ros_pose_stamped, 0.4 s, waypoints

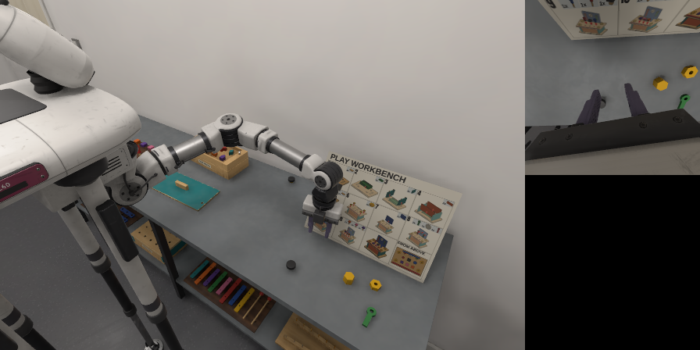R 556 -482 940, -1 1 -100, 18 -98 -1, 43. Base. Camera -51 -714 1651, 64 47 -61, 58 -81 -3
pose: {position: {x: 0.5564, y: -0.4823, z: 0.9399}, orientation: {x: -0.996, y: -0.088, z: 0.003, w: 0.006}}
gripper: {position: 0.0429}
base: {forward: 0.0000, left: 0.0000, turn_left: 0.000}

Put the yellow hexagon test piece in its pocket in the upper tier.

pose: {position: {x: 0.5319, y: -0.5797, z: 0.9188}, orientation: {x: -1.000, y: -0.007, z: 0.002, w: 0.002}}
base: {forward: 0.0000, left: 0.0001, turn_left: 0.000}
